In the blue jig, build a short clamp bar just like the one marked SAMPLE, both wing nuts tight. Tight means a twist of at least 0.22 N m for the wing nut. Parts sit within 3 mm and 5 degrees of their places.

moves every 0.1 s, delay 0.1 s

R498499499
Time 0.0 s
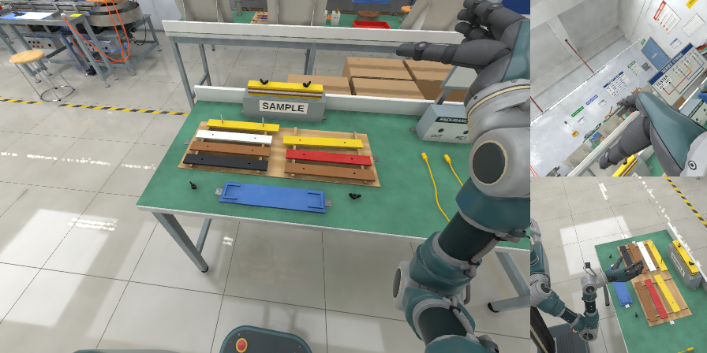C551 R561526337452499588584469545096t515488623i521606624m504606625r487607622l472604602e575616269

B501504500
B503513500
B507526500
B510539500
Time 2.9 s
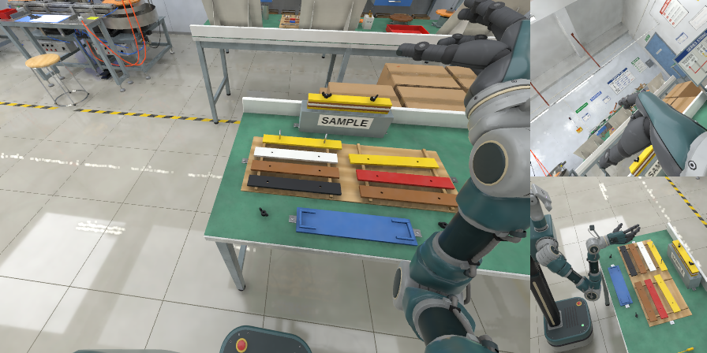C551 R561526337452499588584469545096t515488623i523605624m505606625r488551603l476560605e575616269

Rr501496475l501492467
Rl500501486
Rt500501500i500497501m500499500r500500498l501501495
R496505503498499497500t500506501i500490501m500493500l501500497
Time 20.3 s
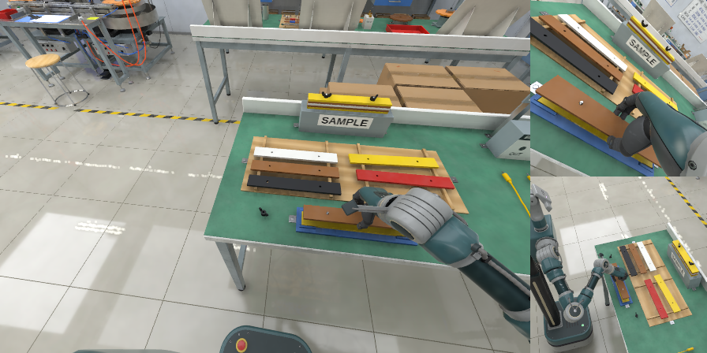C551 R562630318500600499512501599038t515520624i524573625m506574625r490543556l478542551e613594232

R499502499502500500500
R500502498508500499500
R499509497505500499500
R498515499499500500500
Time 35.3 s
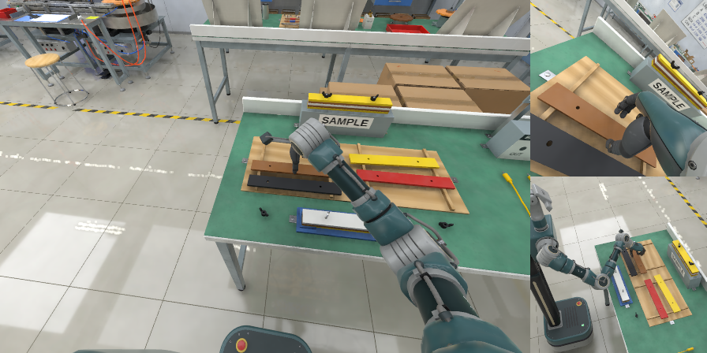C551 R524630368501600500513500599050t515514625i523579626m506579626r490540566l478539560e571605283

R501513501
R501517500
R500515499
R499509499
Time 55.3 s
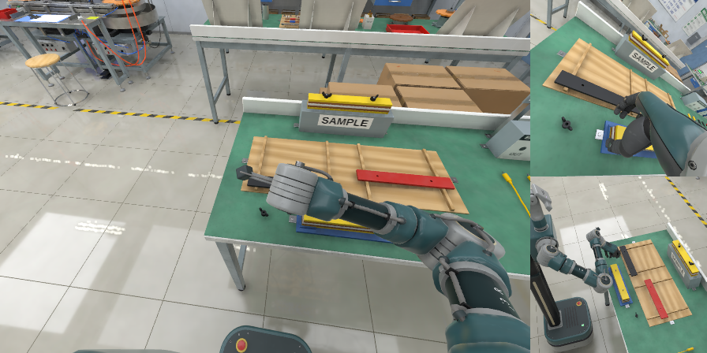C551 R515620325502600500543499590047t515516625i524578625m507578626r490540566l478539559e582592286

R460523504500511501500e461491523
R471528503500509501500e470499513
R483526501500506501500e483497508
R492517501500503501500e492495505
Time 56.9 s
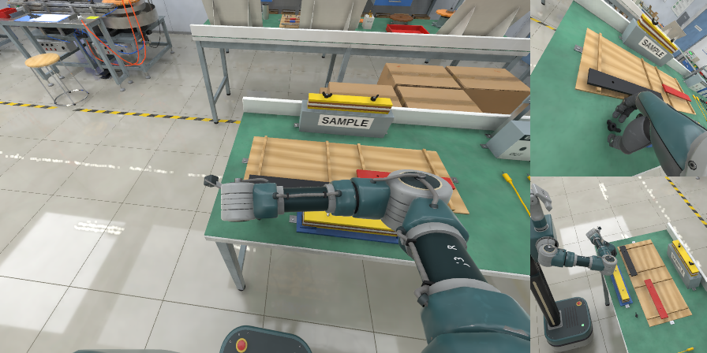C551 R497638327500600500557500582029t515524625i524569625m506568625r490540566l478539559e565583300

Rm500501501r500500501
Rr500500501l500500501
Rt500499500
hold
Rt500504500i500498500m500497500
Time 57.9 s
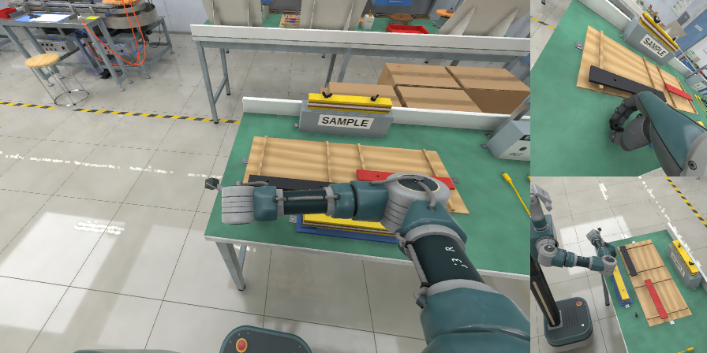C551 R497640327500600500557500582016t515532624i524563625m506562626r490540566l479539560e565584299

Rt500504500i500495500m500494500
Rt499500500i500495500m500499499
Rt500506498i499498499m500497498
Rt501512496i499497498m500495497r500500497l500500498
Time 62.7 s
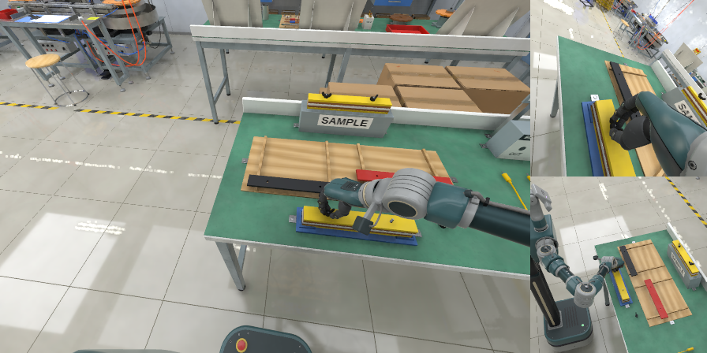C551 R542627321497600502435497576009t516534624i524560626m506557625r490543556l478542551e619557251

Rt500498500i500503500m500503500
Rt500492500i500508500m500510500r500499504l500499503
Rt500487500i500513500m500514500
Rt500483500i500516500m500518500r500498507l501498506
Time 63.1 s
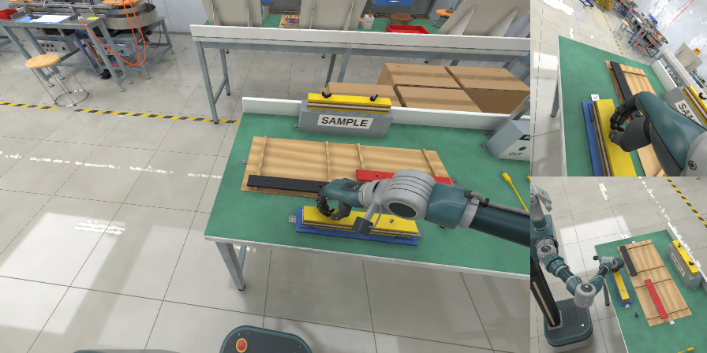C551 R542628321497600502435497576022t516529624i524566626m507564625r490542558l478541552e619557251

Rt499482500i500517500m500518500r500500504l501499503
Rt499482500i500517500m500518500r500501503l500500503
Rt500484500i500516500m500516500r500500502l500500502
Ri500510500
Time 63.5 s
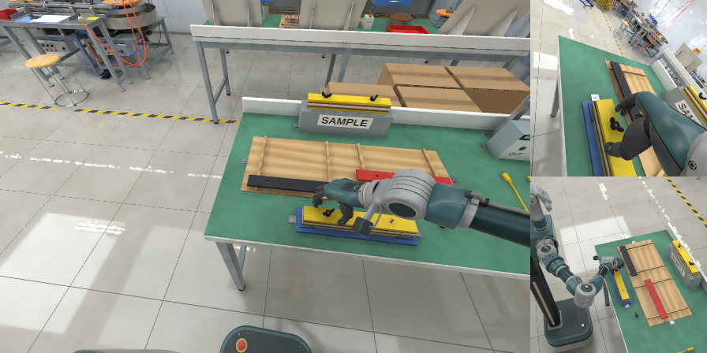C551 R542628321497600502435497576066t515507625i524588626m507587626r490542563l478540557e619557251

hold
Rt500498500r500499501l501500501
hold
R497499501r500499501
R494498504r500500501l500499501
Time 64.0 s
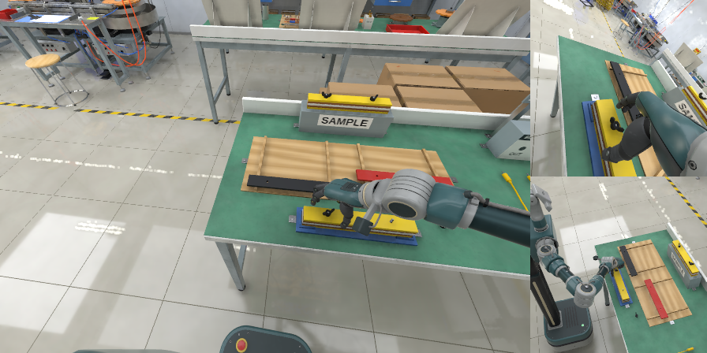C551 R542628321497600502435497576081t515499624i524595626m507595625r490540565l479540559e619557251

R491498508501500500500
R490497510501500499500
R485497509
R479497505501500499500
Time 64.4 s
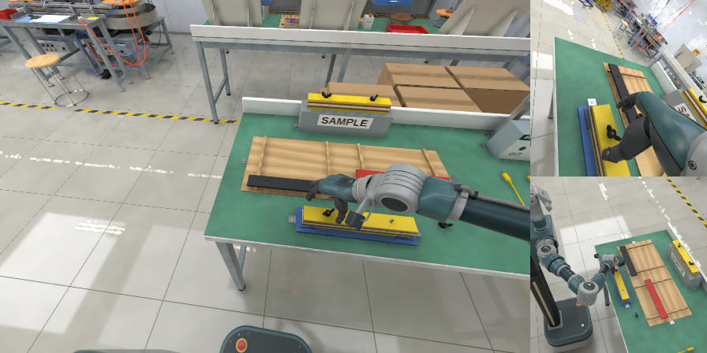C551 R538627324498600503435496576081t515499624i524595626m507595625r490540566l478539560e618557255

R476499504e492501519
R477499505e490501520
R483500510e491500518
R489500514
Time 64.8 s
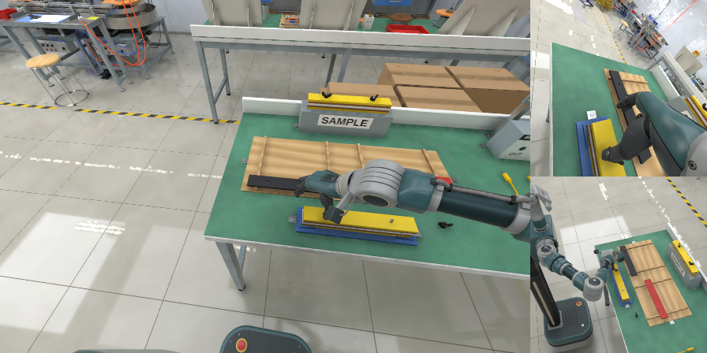C551 R530627327498600503435496576083t515497624i524595626m507595625r490540566l478539560e614558263

R496499518
R503499519t499505501
R509499515t498506501
R515499509
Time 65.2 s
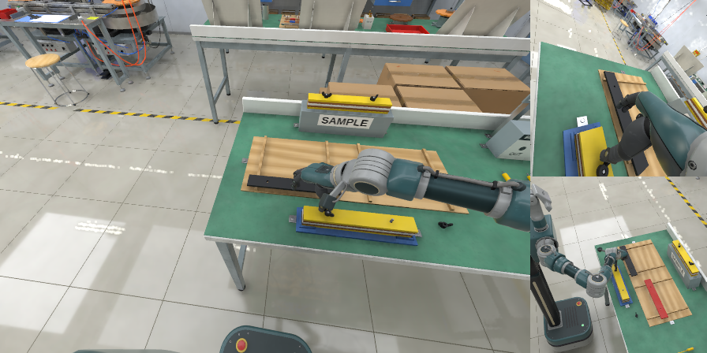C551 R529626334498600503435496576083t518497624i524595626m507595625r490540566l478539560e611557268

R518499501t496503500
R518500494
R514501486t497497499
R508501482t498494499
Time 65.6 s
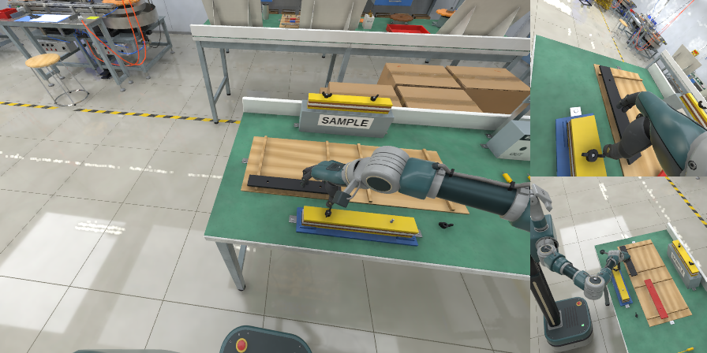C551 R536626334498600504435496576075t515505625i524595626m507595625r490540566l478539560e613556264

R501501480t499493499
R493501481t500492499
R486500485t502493499
R481500490t503494499e496501508
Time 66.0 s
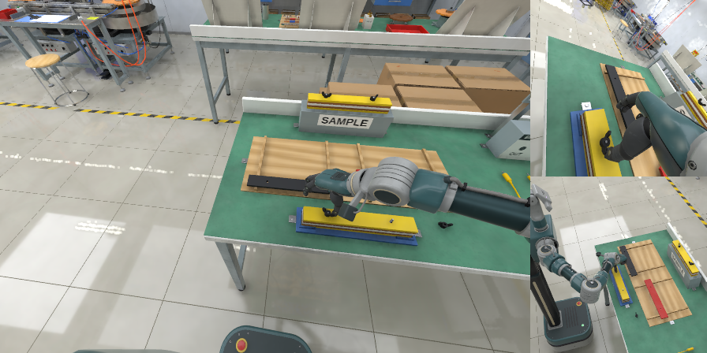C551 R536627327498600504435496576079t511500624i524595626m507595625r490540566l478539560e616557259

R479499498t505496500e493501514
R479499505e492501517
R484499512t507501501e490501518
R490499517t506505501
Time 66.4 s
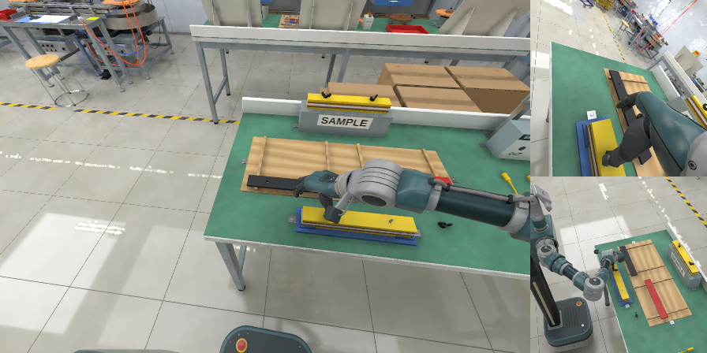C551 R529627327498600503435496576088t513492623i524595626m507595625r490540566l478539560e614557264

R498499520t504507501
R506499518t501508502
R512499513t498507501
R517499507t495506501
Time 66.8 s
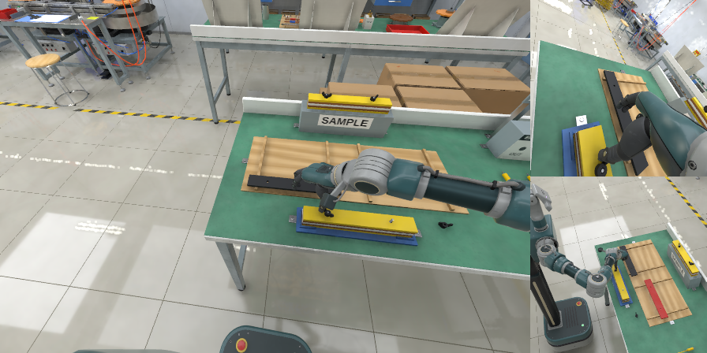C551 R530627334498600503435496576083t521497624i524595626m507595625r490540566l478539560e611557268

R518499499t494504500
R517499491t493501500
R512500484t494498500
R505500481t496496499
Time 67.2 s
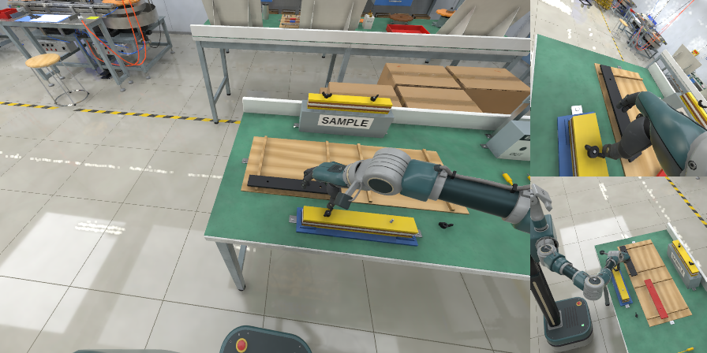C551 R537627333498600503435496576075t516505625i524595626m507595625r490540566l478539560e614556263

R496501480t498494499
R489501483t500493499
R484500488t502493499
R480500494t504494499e495500511
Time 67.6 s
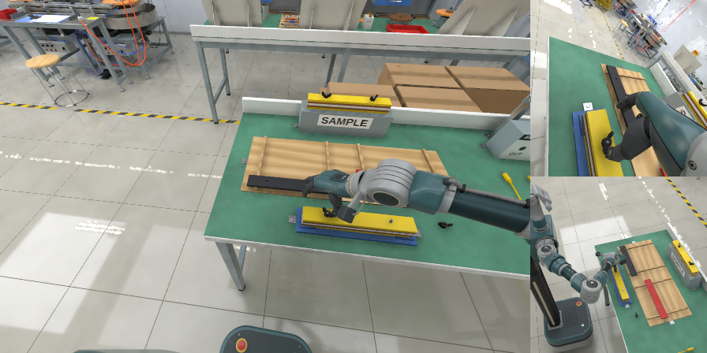C551 R536627327498600504435496576079t510501624i524595626m507595625r490540566l478539560e616557259

R479500501t506496500
R481499509t507499501
R486499515t507502501
R493499519t505506501
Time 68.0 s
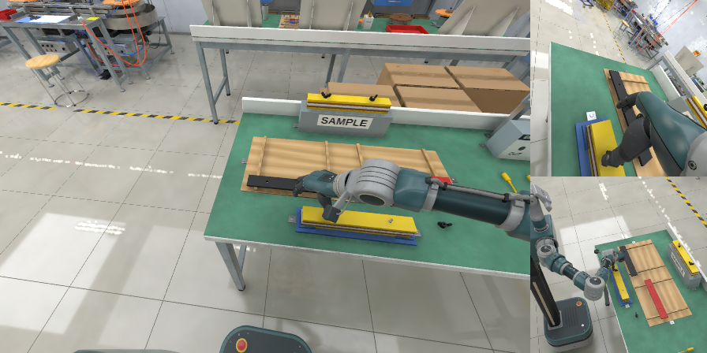C551 R529627328498600503435496576089t514491623i524595626m507595625r490540566l478539560e613558265

R502499519t503508502
R509499517t500508501
R515499510t497508501
R518499503t495506501
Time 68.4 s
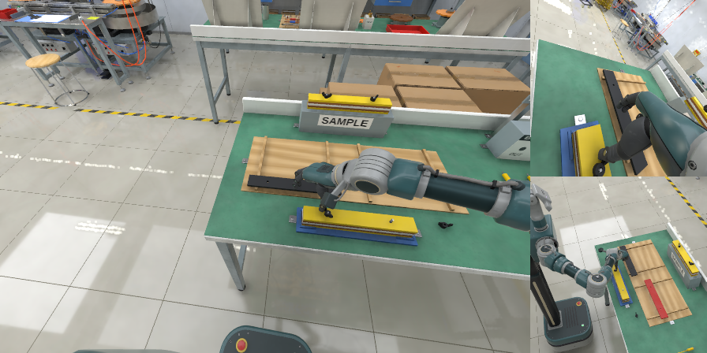C551 R531627335498600503435496576082t521498624i524595626m507595625r490540566l478539560e611557268

R518499495t493502500
R515500488
R508500483t495496499
R501500480t497494499
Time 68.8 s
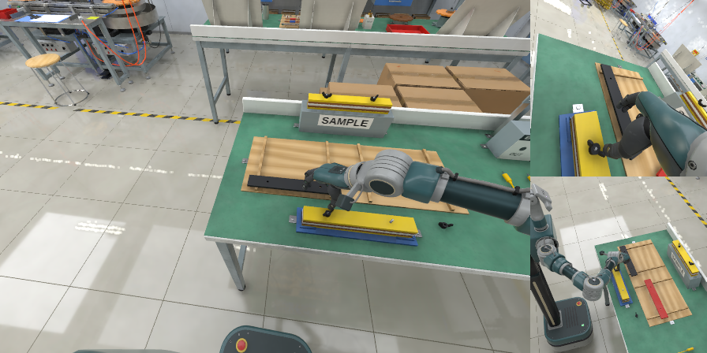C551 R538627332498600504435496576074t515506625i524595626m507595625r490540566l478539560e614557263

R493500481t498493499
R486500484t500492499
R482500491t502493499e496501508
R479500498t505494500e494499514
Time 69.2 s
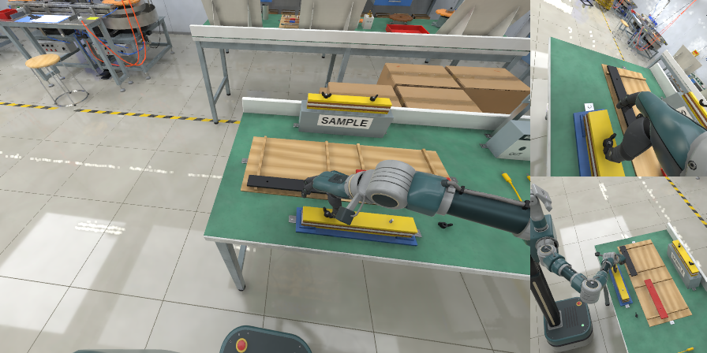C551 R535627326498600504435496576080t509500624i524595626m507595625r490540566l478539560e616557259

R480500505t507497500
R483499511t508501501
R489499517t507505501
R497499520t504506501
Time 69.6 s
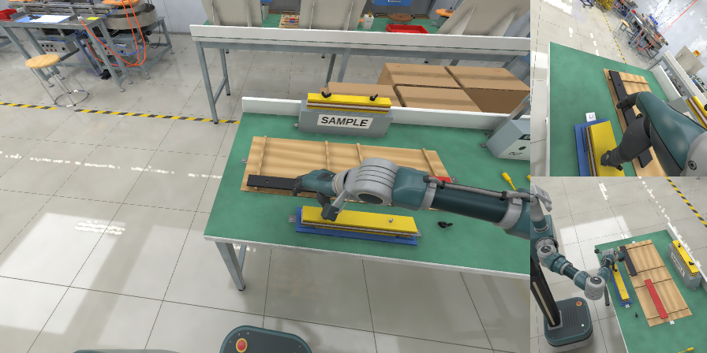C551 R528627329498600503435496576088t516492623i524595626m507595625r490540566l478539560e613557266

R505499518t501507501
R512499514t498507501
R517499507t496506501
R519499499t494504501
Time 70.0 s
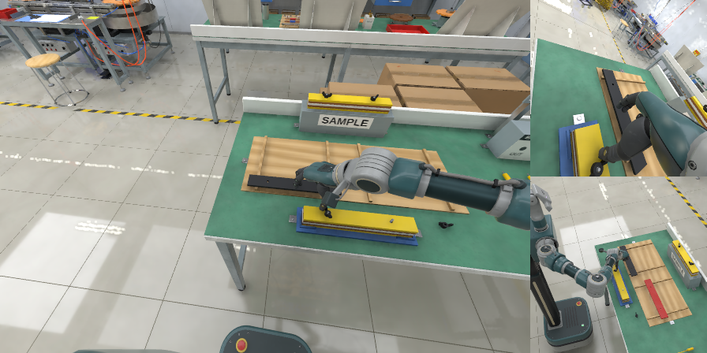C551 R532627335498600503435496576080t521499624i524595626m507595625r490540566l478539560e611557268

R517500491t493501500
R512501485t494498500
R505501481t496496499
R497500480t498494499
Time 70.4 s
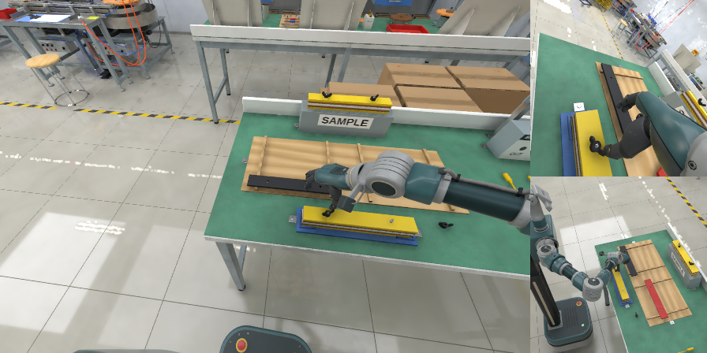C551 R538627332498600504435496576075t513505625i524595626m507595625r490540566l478539560e615556262

R490500483t501493499
R483500487t502493499
R480500493t504494500
R479499501t506496500e492501516
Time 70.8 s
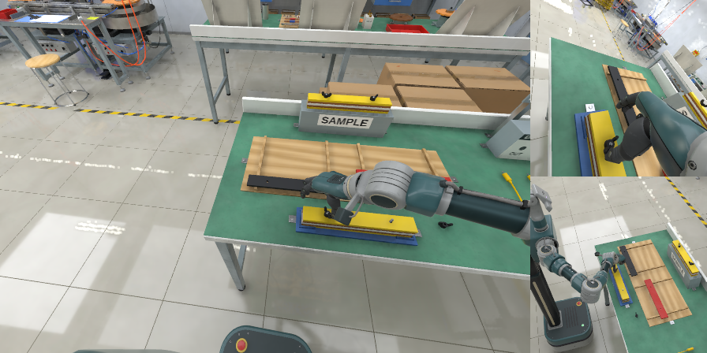C551 R534627326498600504435496576082t509498624i524595626m507595625r490540566l478539560e615557260

R482499509t507499500e491499518
R487499515t507503501e491498517
R492494514t505506501
R496485509t503508501
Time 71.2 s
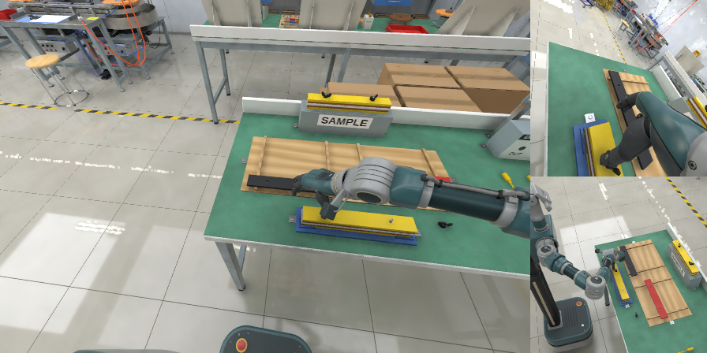C551 R528627330498600503435496576088t517491623i524595626m507595625r490540566l478539560e612558266

R504481498t500509501
R515485485500500499500t497508501
R524493475498500498500t496502501
R528496472t497499500
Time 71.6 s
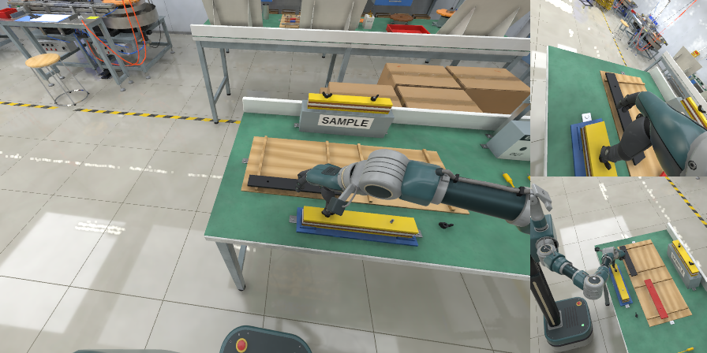C551 R532622327499600503435497576079t518501624i524595626m507595625r490540566l478539560e614555263

R521497478498500499500
R510498489
hold
hold
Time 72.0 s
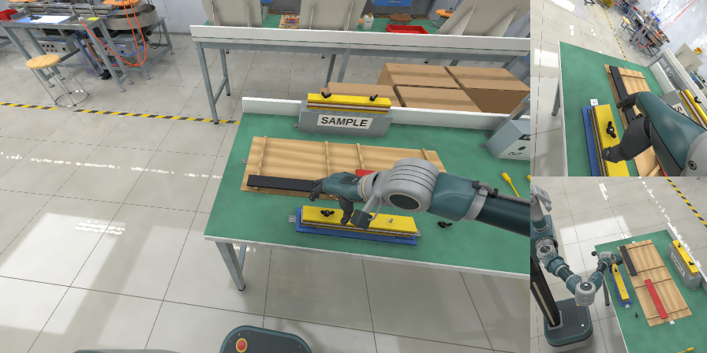C551 R540621320500600501435499576081t515499624i524595626m507595625r490540566l478539560e619554253

hold
R500500498500490499500t500506500i500496500m500495500
R500501499500479499500t500512500i500491500m500489500
R500501500500473500500t500512500i500490500m500488500
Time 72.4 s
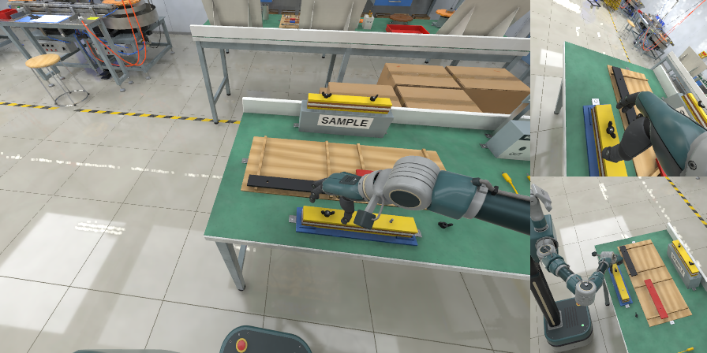C551 R540621320501600501428500570075t515502624i524593626m507592626r490540566l478539560e619554252

R499502500500473500500t499512500i500491500m500488500e498498508
R499501500500473500500t499511500i500490500m500488500
R499501499500473500500t500510500i500490500m500488500
R499501499500473501500t500509500i500489500m500494500
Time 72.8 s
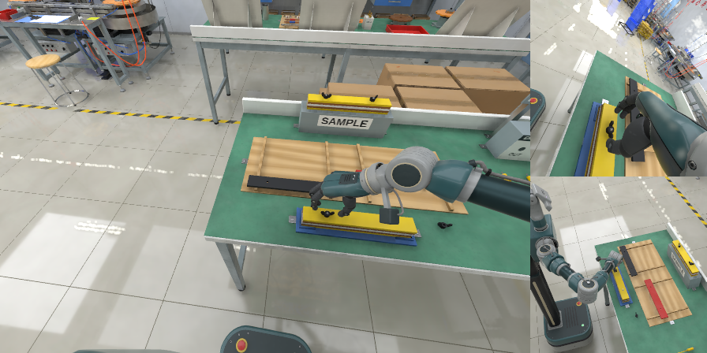C551 R540622320501600500407501538045t515517624i524580626m507576626r490540566l478539560e618553256

R500501499501473500500t500502500i500493500m500495500
R500502499501473500500t500502500i500494500
R500502499500473500500t500501499i500497499m500497499e492503517
R500502500500473500500t501508499i499495499m500496499r500500498l501501498
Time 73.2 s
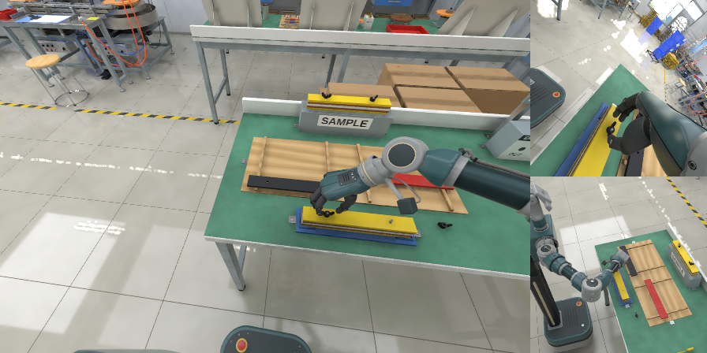C551 R541623320500600501400500500032t515522624i524570626m507569626r490540566l478539560e615556261

R500501500500473499500t501500500i500499500m500499500r500500501l501500500
R500501500500474499500t500503500i500498500m500498500r500500499l500500499
R500501499500474499500t499498500i500502500m500502500r500500501l500500501
R500502499500473500500t499499500m500502500e486501521
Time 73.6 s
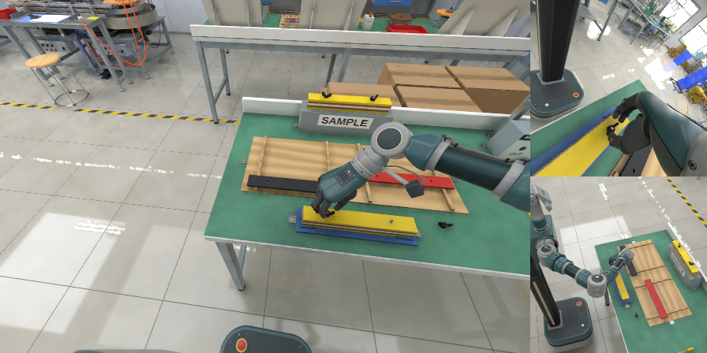C551 R541624320500600501407500463026t516526624i524567625m507567625r490540565l479539559e611557269

R499502499500473500500
R499502500500474499500
R499503499500477499500
R500508499500485499500
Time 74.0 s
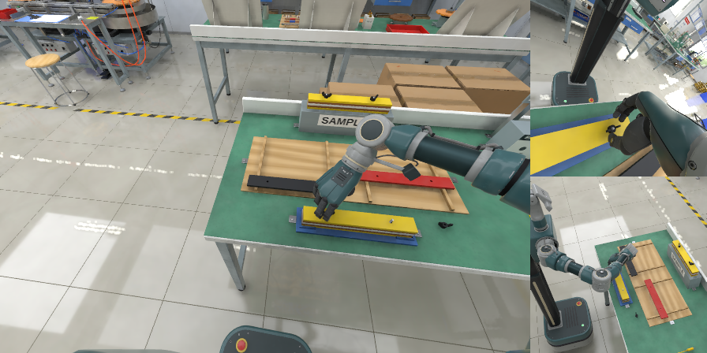C551 R541625320500600501427501431029t515525624i523569625m507569625r490540566l479539560e605558277

R500512499
R500509499
hold
hold
